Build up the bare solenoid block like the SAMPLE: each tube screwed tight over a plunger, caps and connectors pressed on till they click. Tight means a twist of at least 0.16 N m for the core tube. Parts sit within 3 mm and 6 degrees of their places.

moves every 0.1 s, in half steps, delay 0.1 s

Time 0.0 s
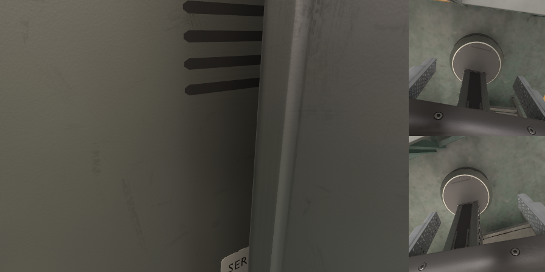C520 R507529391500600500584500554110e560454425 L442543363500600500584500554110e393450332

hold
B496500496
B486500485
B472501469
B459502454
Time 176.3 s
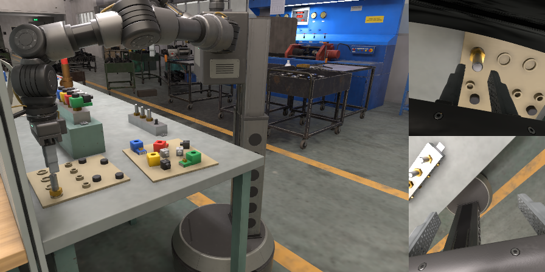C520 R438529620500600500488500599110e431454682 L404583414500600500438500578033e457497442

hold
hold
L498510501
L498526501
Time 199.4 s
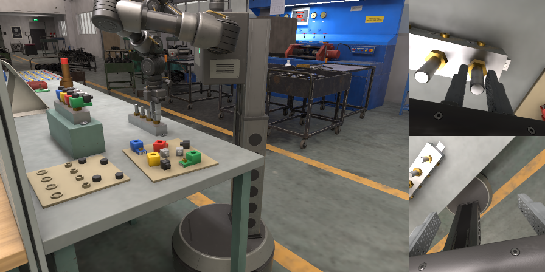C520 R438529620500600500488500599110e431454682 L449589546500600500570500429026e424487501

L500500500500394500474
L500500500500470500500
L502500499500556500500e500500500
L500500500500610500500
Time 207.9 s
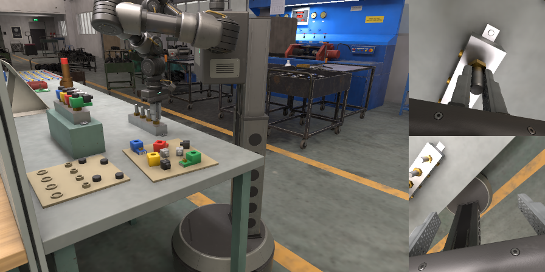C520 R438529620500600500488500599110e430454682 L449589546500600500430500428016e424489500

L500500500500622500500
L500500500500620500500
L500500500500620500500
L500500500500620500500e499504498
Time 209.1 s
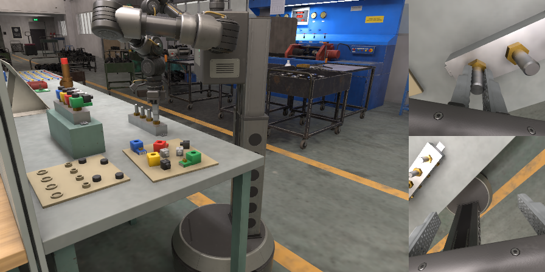C520 R438529620500600500488500599110e430454682 L449589546500600500516500599016e424493499

L502500499500526500500
hold
hold
hold
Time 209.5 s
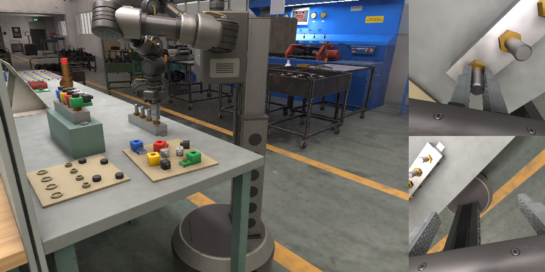C520 R438529620500600500488500599110e430454682 L449589546500600500532500595016e424493499

L500500500500502500511
hold
hold
hold
L500500500500500500500
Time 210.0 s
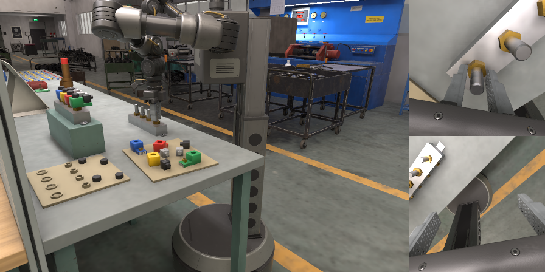C520 R438529620500600500488500599110e430454682 L449590546500600500533500594027e424493499

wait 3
L502492499
L500478500
L499458498500498500525
L499440496500494500500
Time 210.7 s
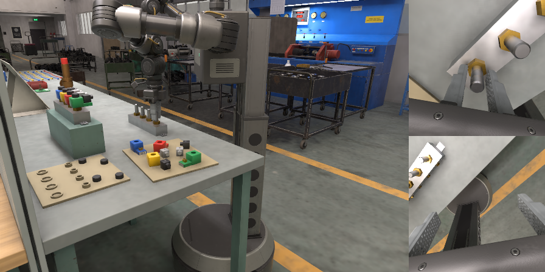C520 R438529620500600500488500599110e430454682 L449588546500600500533500594027e424491499

L494440485500480500500
L487460468500462500500
L482482451499444498500e524476436
L480496439499436498500e527488427
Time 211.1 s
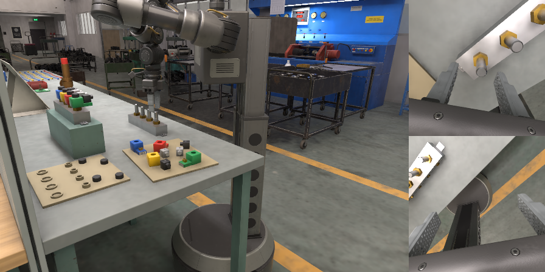C520 R438529621500600500488500599110e430454682 L448578544500600500520500598052e427482493

L480504435500428500500e528496424
L481510432500420500500
L486514432500412500500
L488518434500406500500
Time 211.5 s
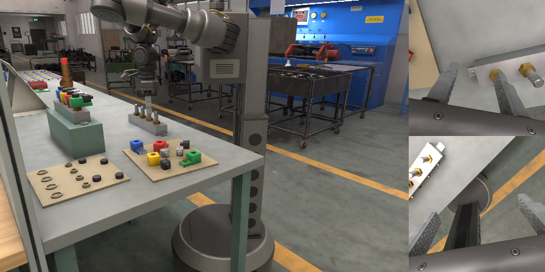C520 R438529620500600500488500599110e431454682 L444578531500600500472500596052e432481479

L489518435498402501500
L489518435498402501500e534512439
L491516435500402500500e541510436
L493516434500402500500e545510435
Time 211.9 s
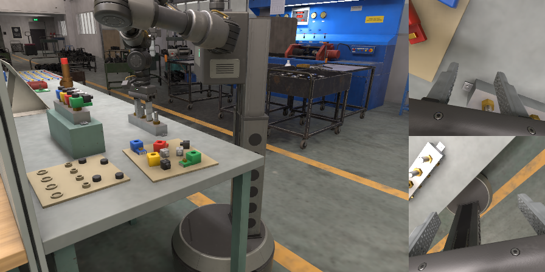C520 R438529620500600500488500599110e431454682 L442581518500600500420500560052e439484465

L493516434500406500500e546514438
L493516434498410501500e545514441
L495516433498416501500e548514442
L495516435500422500500e550514448
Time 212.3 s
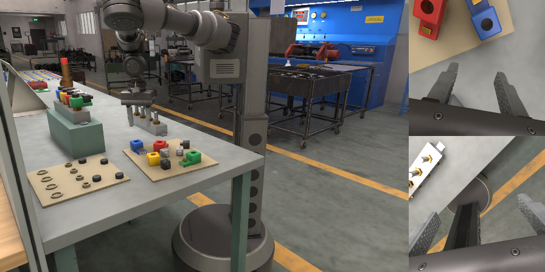C520 R438529620500600500488500599110e430454682 L440585504500600500400500491052e450488450

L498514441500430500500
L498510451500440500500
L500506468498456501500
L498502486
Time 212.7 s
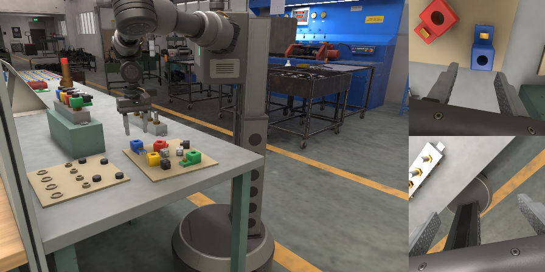C520 R438529620500600500488500599110e430454682 L440587494500600500413501451052e457490443

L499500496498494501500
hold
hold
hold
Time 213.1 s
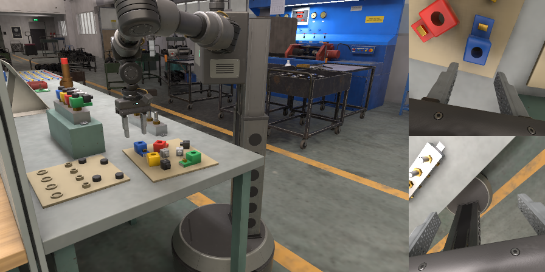C520 R438529620500600500488500599110e430454682 L439588492500600500418500443052e458490442

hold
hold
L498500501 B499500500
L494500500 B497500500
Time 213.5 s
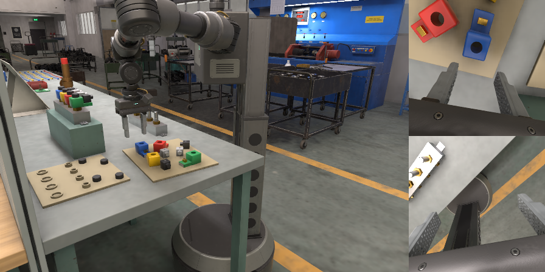C520 R438529620500600500488500599110e430454682 L439588491500600500418500443052e458490442

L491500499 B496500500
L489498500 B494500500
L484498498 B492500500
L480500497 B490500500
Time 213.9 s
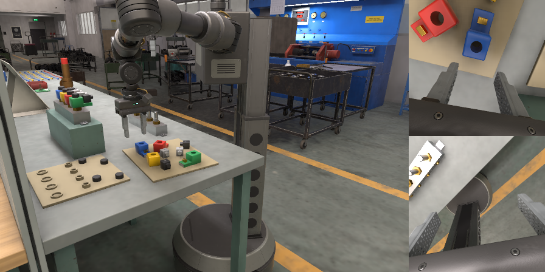C520 R439529621500600500488500599110e432454683 L439588492500600500418500443052e459490442

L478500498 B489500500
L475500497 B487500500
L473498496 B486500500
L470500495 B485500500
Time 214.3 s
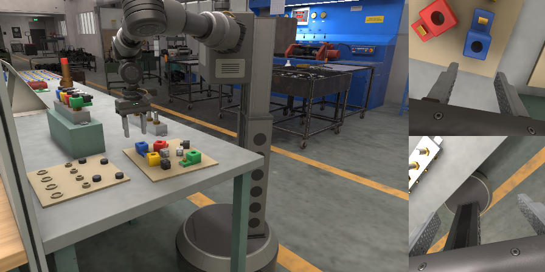C520 R444529621500600500488500599110e437454683 L439588492500600500418500443052e463490444

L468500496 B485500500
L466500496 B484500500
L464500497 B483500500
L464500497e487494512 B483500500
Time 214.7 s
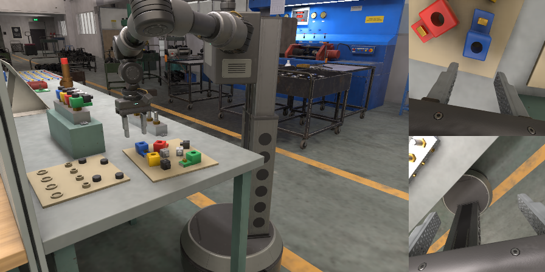C520 R451529622500600500488500599110e445454684 L439588492500600500418500443052e469490447

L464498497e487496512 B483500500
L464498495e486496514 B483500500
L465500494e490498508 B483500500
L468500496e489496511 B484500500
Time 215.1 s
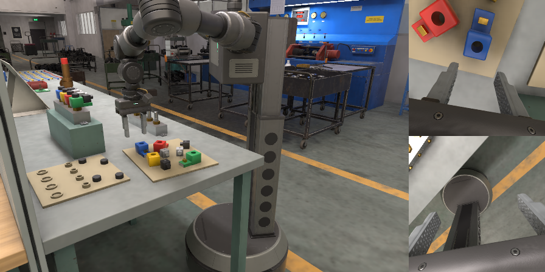C520 R458529623500600500488500599110e452454685 L439588492500600500418500443052e473489450

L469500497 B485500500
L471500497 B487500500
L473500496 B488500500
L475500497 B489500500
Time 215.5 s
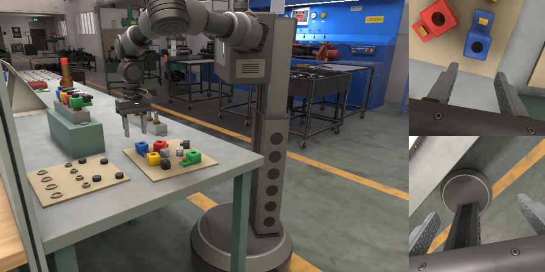C520 R464529623500600500488500599110e456454685 L439588492500600500418500443052e476489453

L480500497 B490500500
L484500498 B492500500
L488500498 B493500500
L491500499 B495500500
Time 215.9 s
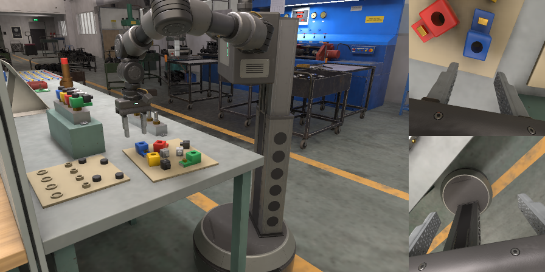C520 R468529624500600500488500599110e461454686 L439588492500600500418500443052e478490455

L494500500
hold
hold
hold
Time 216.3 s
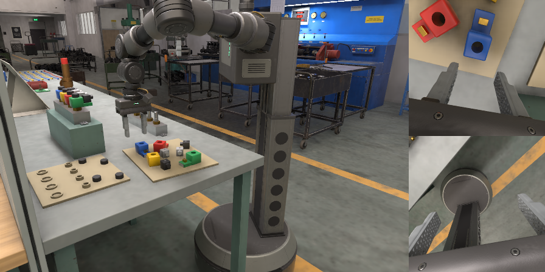C520 R469529624500600500488500599110e462454686 L439588492500600500418500443052e479490455

hold
hold
L505500496
L511500491500502500500
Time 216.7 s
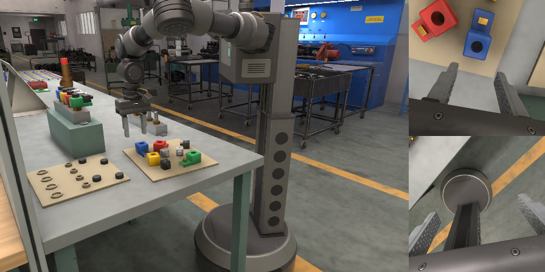C520 R469529624500600500488500599110e462454686 L439588492500600500418500443052e479490455

L520500481
L527500476
L525500477500502500500
L519498484
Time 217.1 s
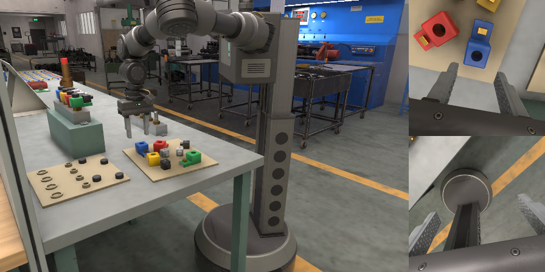C520 R469529624500600500488500599110e462454686 L443588489500600500417500444052e482490452

hold
hold
L500500500
hold
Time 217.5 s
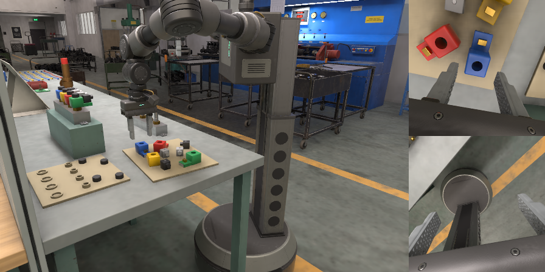C520 R469529624500600500488500599110e462454686 L445588487500600500417500445052e484490450

hold
L500500500
L500502500
L500512500
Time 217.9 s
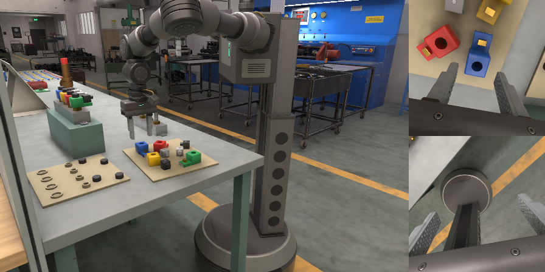C520 R469529624500600500488500599110e462454686 L445588486500600500417500445052e484490450

L500524500
L500540500502500499500
L500550500
L500542500
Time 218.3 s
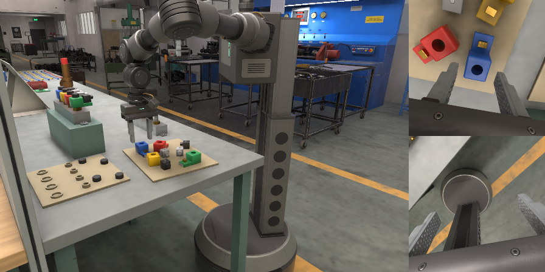C520 R469529624500600500488500599110e462454686 L445592486500600500417500445052e483493450

L500528500
L500512500
hold
hold
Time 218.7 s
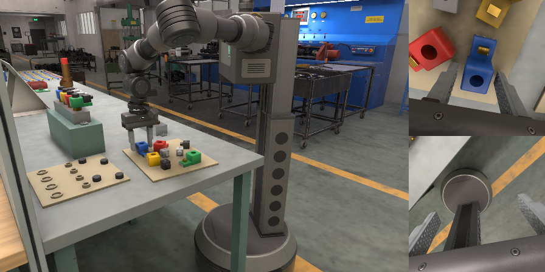C520 R469529624500600500488500599110e462454686 L445598486500600500417501445052e483497450

L500500500500500500460
L500500500500500500460
L500500500500500500460
L501500502500500500461
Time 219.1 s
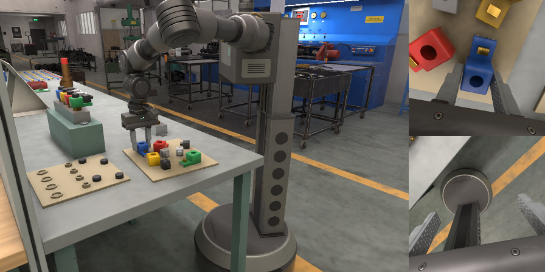C520 R469529624500600500488500599110e462454686 L445598486500600500417501445035e483497450

hold
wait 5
L500488500
L500472500
L501448502500498500500
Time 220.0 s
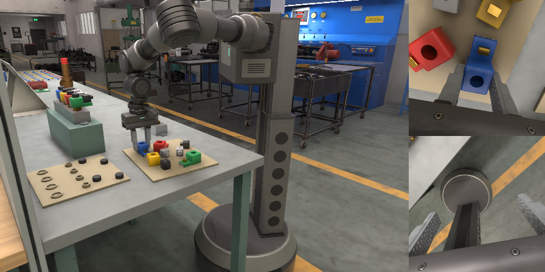C520 R469529624500600500488500599110e462454686 L445598486500600500417501445035e483497450

L499436507500494500500
L493442526500486500500e491462516
L488460550500474500500
L480472579500466500500
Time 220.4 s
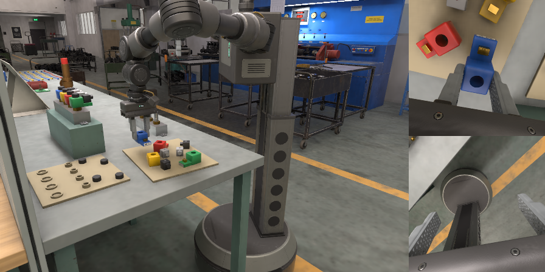C520 R469529624500600500488500599110e462454686 L445587488500600501419500441035e484490450

L474476601500458500500
L473476610500454500500
L473476610500450500500
L473474610500448500500e446488584
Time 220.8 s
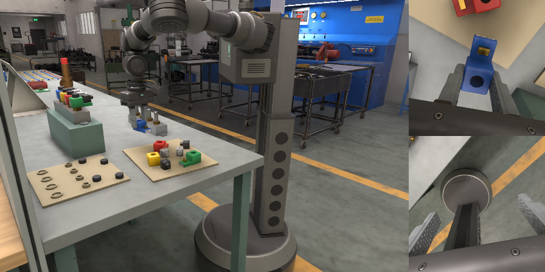C520 R469529624500600500488500599110e462454686 L439582509500600500441500419035e471487466

L473474610500446500500e449486592
L473474610500444500500e454478596
L473476610500442500500e460474600
L471476611500440500500e465480600
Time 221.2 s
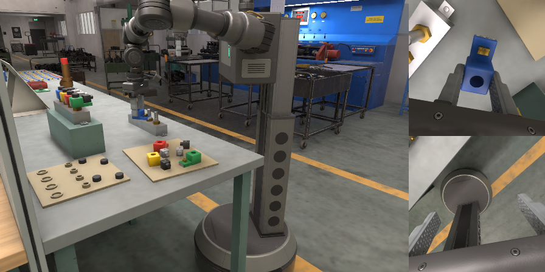C520 R469529624500600500488500599110e462454686 L435578527500600500470500405035e464485479

L473478610500440500500e469494599
L473484610501442502500e475494603
L474490612501444502500e479492610
L472496613501446502500e485498612
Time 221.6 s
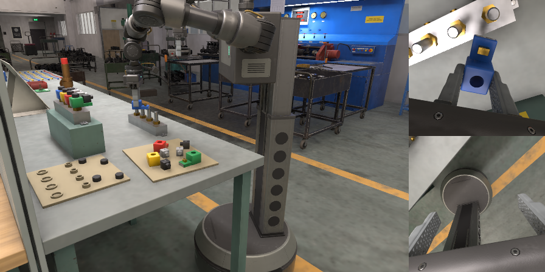C520 R469529624500600500488500599110e462454686 L429573552500600500515500401035e457482505

L473498610500450500500
L473500606500454500500
L475498594500456500500e501514603
L483498569501462502500e506500579
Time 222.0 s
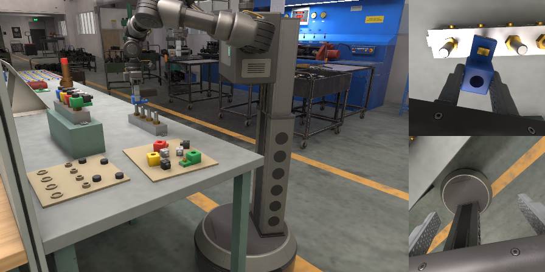C520 R469529624500600500488500599110e462454686 L424573571500600500543500410035e455484522

L490498545501468502500
L496498521
L499500507502492499500
hold
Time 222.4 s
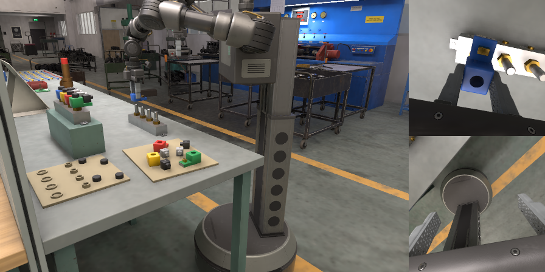C520 R469529624500600500488500599110e462454686 L422573581500600500562500421035e456485533

hold
hold
L500510500
L500518500498498501500
